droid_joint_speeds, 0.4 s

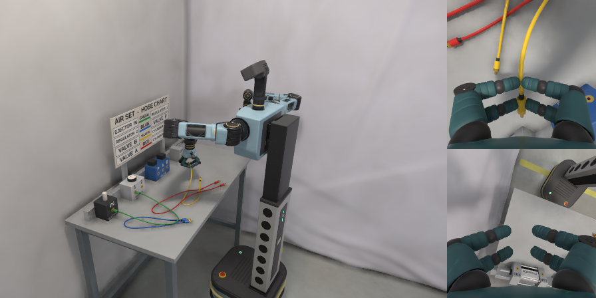R joints 91 105 -87 129 -88 93 84, 319 -410 240, 0 0 -100, -50 87 0, 26, tips 19 -21 109, 19 22 109, -19 21 109, -19 -21 109. L joints 94 33 -118 108 -95 65 126, 414 107 96, 0 0 -100, 63 78 0, 0, tips 19 7 107, 19 -9 107, -19 -11 107, -19 12 107. Torso joints 804. Base. Camera -570 1391 971, 46 -78 -42, -85 -52 4

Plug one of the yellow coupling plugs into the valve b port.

[0.00, 0.00, 0.00, 0.00, 0.00, 0.00, 0.00, 0.76, 0.000, 0.000, 0.000, 0.000, 0.000, 0.000, 0.000, 0.000, 0.000, 0.000, 0.000, 0.000, -0.03, -0.06, 0.03, -0.08, 0.02, 0.01, 0.25, 1.00, 0.000, 0.000, 0.000, 0.000, 0.000, 0.000, 0.000, 0.000, 0.000, 0.000, 0.000, 0.000, 0.000, 0.000, 0.000, 0.000]
